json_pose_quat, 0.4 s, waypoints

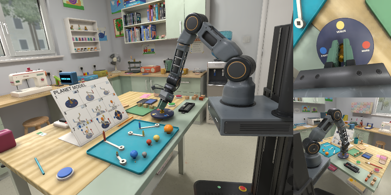R 455 -150 70, 45 25 -86, 49 -87 1, 10. Base. Camera 349 844 437, 18 -94 -28, -98 -17 -8
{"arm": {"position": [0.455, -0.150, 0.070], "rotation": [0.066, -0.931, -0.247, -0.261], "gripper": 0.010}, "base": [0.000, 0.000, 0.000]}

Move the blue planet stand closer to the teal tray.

{"arm": {"position": [0.453, -0.149, 0.067], "rotation": [0.066, -0.931, -0.247, -0.260], "gripper": 0.000}}
